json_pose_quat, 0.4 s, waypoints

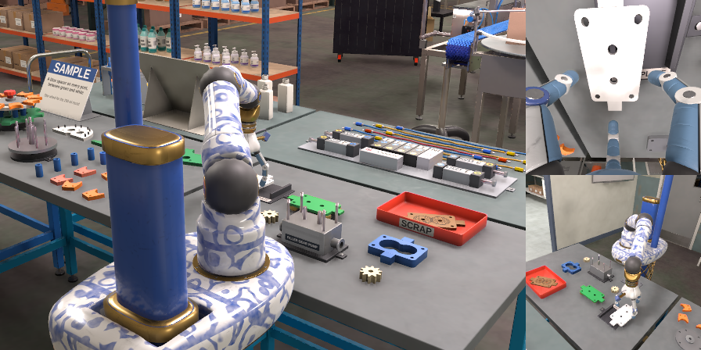R 545 378 54, -5 5 -100, -58 -81 -1, 106, tips 0 -61 147, 53 31 147, -53 30 147. Base. Camera -877 -813 784, 73 57 -36, 62 -79 1
{"arm": {"position": [0.545, 0.378, 0.054], "rotation": [0.016, -0.952, 0.304, 0.030], "gripper": 0.106, "thumb": [0.000, -0.061, 0.147], "index": [0.053, 0.031, 0.147], "middle": [-0.053, 0.030, 0.147]}, "base": [0.000, 0.000, 0.000]}

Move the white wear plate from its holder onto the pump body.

{"arm": {"position": [0.535, 0.378, 0.054], "rotation": [0.000, -0.953, 0.303, -0.002]}}
